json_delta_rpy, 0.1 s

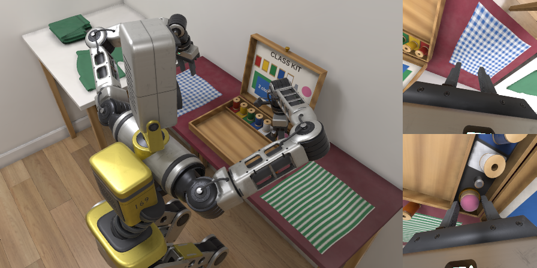R 499 -128 40, 9 -15 -98, 85 53 0, 51. L 406 286 162, 19 5 -98, -24 97 0, 40. Base. Camera -286 -614 934, 45 55 -70, 75 -66 -3

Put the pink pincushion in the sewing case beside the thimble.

{"right": {"grip": 0.49}}
